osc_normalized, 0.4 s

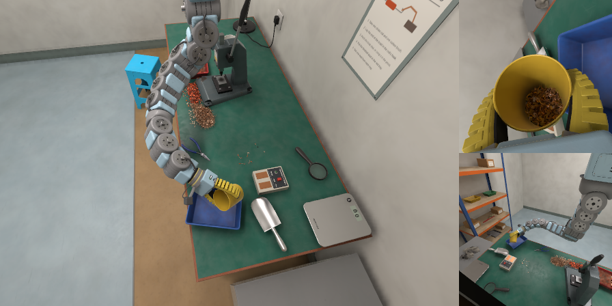R 648 104 126, 38 81 -45, 13 -53 -84, 70. Base. Camera 894 75 844, -52 3 -85, 1 100 3

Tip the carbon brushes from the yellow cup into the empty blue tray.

[-0.005, 0.004, 0.002, 0.303, 0.534, -0.159, -0.40, 0.000, 0.000, 0.000]
